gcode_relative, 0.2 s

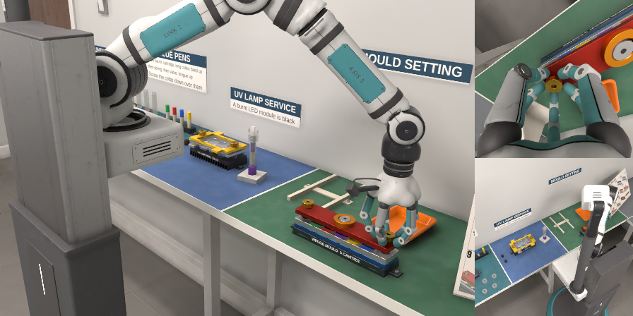R 405 -510 87, -1 0 -100, 100 10 -1, 34, tips 0 -25 147, 23 -8 146, 15 20 147, -14 20 147, -24 -7 147. Base. Camera -470 -944 633, 64 67 -37, 72 -69 1

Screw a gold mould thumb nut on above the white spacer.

G91 G1 X-0.5 Y0.2 Z-0.2 A-0.1 B-0.2 C22.4 S34.3
